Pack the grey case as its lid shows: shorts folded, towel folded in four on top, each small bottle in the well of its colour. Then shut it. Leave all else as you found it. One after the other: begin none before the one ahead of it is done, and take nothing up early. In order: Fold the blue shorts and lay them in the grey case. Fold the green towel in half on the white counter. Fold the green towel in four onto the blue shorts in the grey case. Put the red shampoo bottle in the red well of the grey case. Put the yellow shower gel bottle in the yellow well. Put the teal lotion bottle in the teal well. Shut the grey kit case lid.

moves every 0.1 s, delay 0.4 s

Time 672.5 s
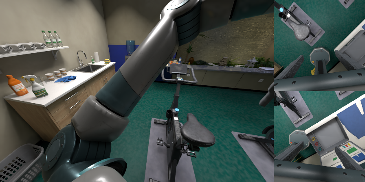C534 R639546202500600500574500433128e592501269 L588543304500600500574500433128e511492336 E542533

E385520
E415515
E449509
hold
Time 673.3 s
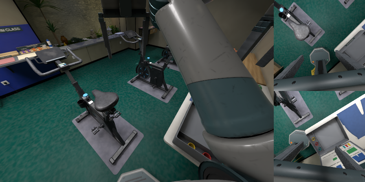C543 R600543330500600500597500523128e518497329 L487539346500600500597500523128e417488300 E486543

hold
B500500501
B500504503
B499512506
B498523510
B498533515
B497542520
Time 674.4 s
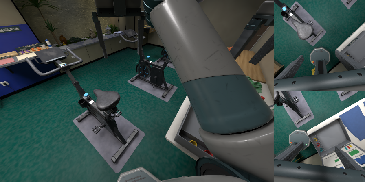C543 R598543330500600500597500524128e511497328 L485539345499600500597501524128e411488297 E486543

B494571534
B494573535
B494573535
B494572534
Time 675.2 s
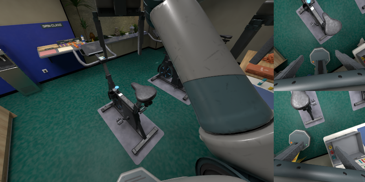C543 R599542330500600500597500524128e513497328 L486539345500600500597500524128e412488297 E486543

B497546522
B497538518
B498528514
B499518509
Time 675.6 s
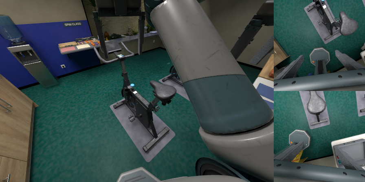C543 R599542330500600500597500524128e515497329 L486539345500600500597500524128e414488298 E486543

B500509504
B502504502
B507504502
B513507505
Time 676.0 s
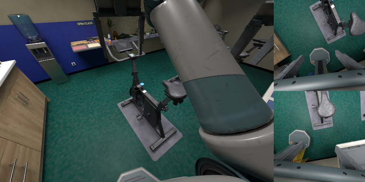C543 R599542331501600500597499524128e518497329 L487539346501600500597500524128e417488300 E486543

B519511507
B525515510
B530519512
B535522514
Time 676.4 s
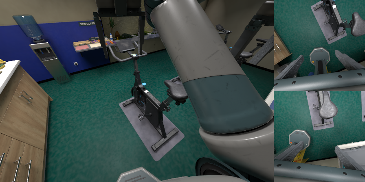C543 R598543331500600500597500524128e515497331 L486539346500600500597500524128e415488301 E486543

B539524515
B544527517
B547529519
B551532520
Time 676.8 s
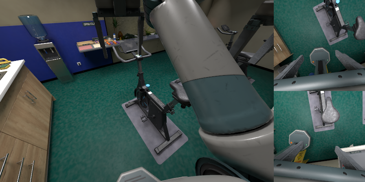C543 R598543331500600500597500524128e514497331 L486539346500600500597500524128e414488301 E486543

B553533522
B556535523
B557536523
B558537523
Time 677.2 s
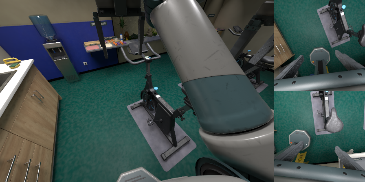C543 R598543331500600500597500524128e516497330 L486539346500600500597500524128e416488300 E486543

B558537523
B558536524
B558536523
B556535523
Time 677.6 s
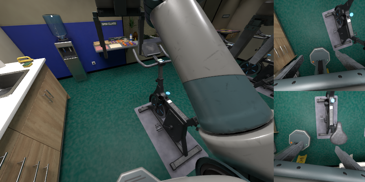C543 R598543331500600500597500524128e513497332 L486539346500600500597500524128e413488301 E486543

B554534522
B551532521
B549530519
B545528518
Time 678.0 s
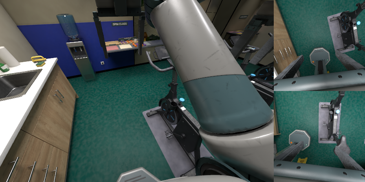C543 R599543330500600500597500524128e514497331 L486539345500600500597500524128e413488301 E486543

B541526517
B536523515
B532519512
B527516510
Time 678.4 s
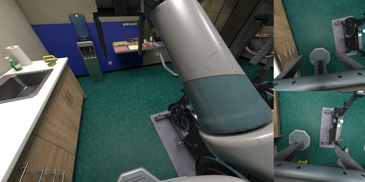C543 R599543330500600500597500524128e515497331 L486539345500600500597500524128e414488300 E486543

B521513509
B515509506
B509505504
hold
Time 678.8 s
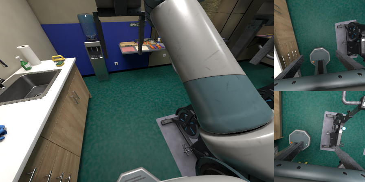C543 R599542330500600500597500524128e517497330 L486539345500600500597500524128e416488300 E486543

B502501500
B504501499
B508501499
B511501499
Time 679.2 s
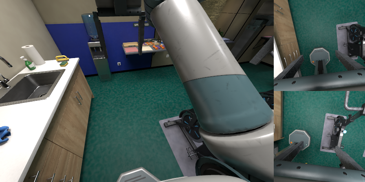C544 R599542330500600500597500524128e518497328 L487539345500600500597500524128e417488299 E486543

B514501498
B516502498
B519502498
B522502497
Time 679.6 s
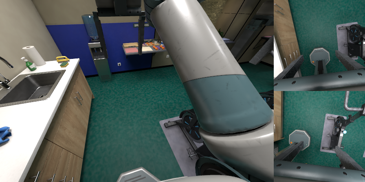C543 R599543331500600500597500524128e516497331 L486539346500600500597500524128e416488301 E486543

B525502496
B528502496
B531503497
B533503496
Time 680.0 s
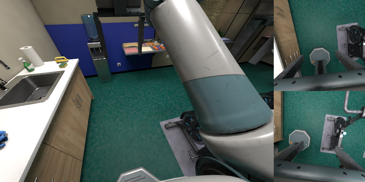C543 R599543331500600500597500524128e517497330 L486539346500600500597500524128e416488301 E486543

B535504495
B538504495
B541504495
B543503495
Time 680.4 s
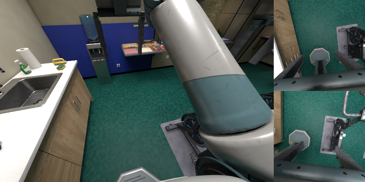C543 R599543331500600500597500524128e516497331 L486539346500600500597500524128e416488302 E486543

B545504495
B547504494
B549505494
B551505494
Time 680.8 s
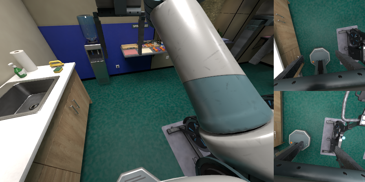C543 R599543331500600500597500524128e517497332 L486539346500600500597500524128e416488302 E486543

B552505494
B554505493
B556505493
B557505493
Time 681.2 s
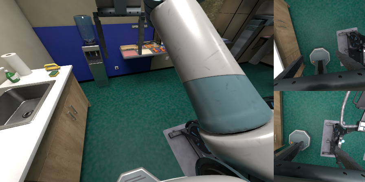C543 R599543331500600500597500524128e516497332 L486539346500600500597500524128e416488302 E486543

B558505493
B559505492
B560505492
B560506493
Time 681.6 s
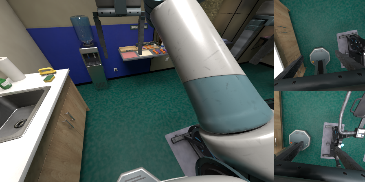C543 R599543331500600500597500524128e516497332 L486539346500600500597500524128e416488303 E486543

B561506493
B562506492
B562505492
B562506492
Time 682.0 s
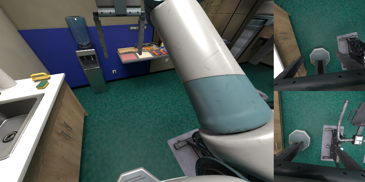C543 R599543331500600500597500524128e516497332 L486539346500600500597500524128e416488303 E486543

B562505492
B562506492
B562505493
B561506493
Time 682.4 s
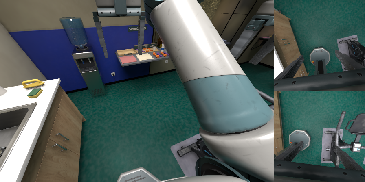C543 R599543331500600500597500524128e517497332 L486539346500600500597500524128e416488303 E486543

B560505493
B560506492
B559505492
B558505493
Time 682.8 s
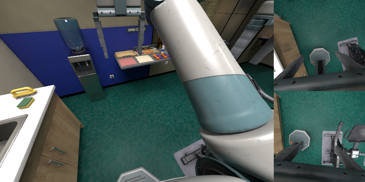C543 R599543331500600500597500524128e516497332 L486539345500600500597500524128e416488303 E486543

B556505493
B555505493
B554505493
B553505494
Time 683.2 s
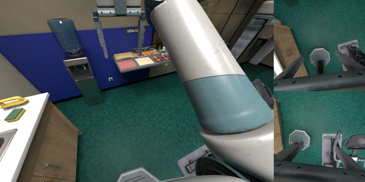C543 R599543330500600500597500524128e517497332 L486539345500600500597500524128e416488302 E486543

B551505494
B548505494
B546504494
B545504494
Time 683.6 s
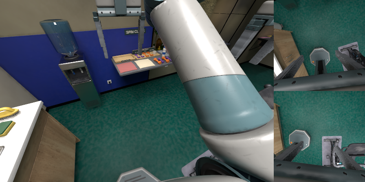C543 R599543330500600500597500524128e516497332 L486539345500600500597500524128e416488302 E486543

B543504495
B540504495
B538503495
B535503495
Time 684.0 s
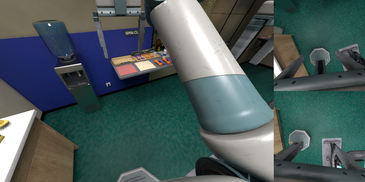C543 R599543330500600500597500524128e517497331 L486539345500600500597500524128e416488302 E486543

B533503496
B530503497
B528503497
B524503497
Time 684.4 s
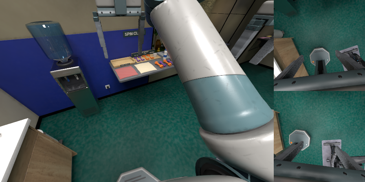C543 R599543330500600500597500524128e517497330 L486539345500600500597500524128e416488301 E486543

B522502497
B519501498
B516501498
B513501498
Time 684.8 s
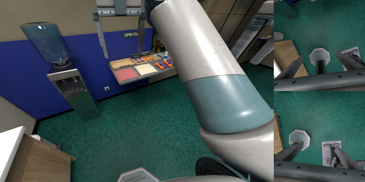C543 R599543330500600500597500524128e517497330 L486539345500600500597500524128e416488300 E486543

B510501498
B507501499
hold
hold
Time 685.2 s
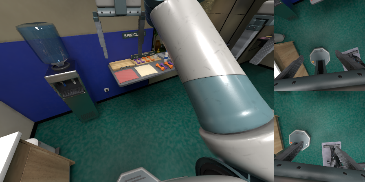C543 R599543330500600500597500524128e517497329 L486539345500600500597500524128e416488300 E486543

hold
hold
hold
hold
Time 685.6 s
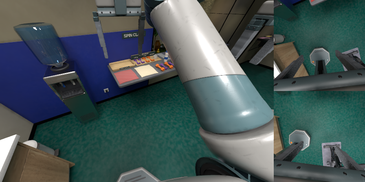C543 R599543330500600500597500524128e517497329 L486539345500600500597500524128e417488299 E486543

hold
hold
hold
hold
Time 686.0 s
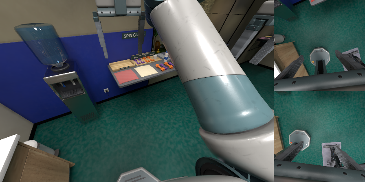C543 R599543331500600500597500524128e517497329 L486539346500600500597500524128e416488300 E486543

B502500498
B506500494
B511500488
B516500483
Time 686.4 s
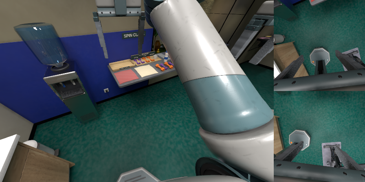C543 R599543331500600500597500524128e517497329 L486539345500600500597500524128e417488300 E486543

B521500478
B526500473
B530500467
B534499463
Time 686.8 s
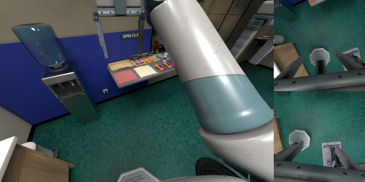C543 R599542331500600500597500524128e518497331 L486539346500600500597500524128e417488302 E486543

B537499459
B541499455
B545499451
B549498448
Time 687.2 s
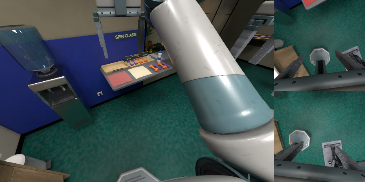C543 R599543331500600500597500524128e518497331 L486539346500600500597500524128e418488303 E486543

B551498445
B554498442
B556498439
B557498437
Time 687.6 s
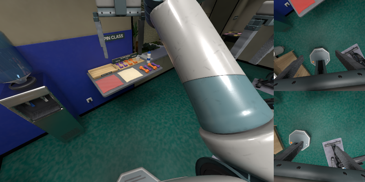C543 R599543331500600500597500524128e519497332 L486539346500600500597500524128e418488304 E486543

B558497436
B559497436
B560497435
B560498434
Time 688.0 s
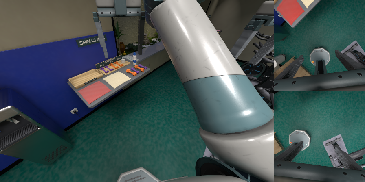C543 R599543331500600500597500524128e519497332 L486539346500600500597500524128e418488305 E486543

B560498435
B559497436
B558497437
L501499498 B557498439
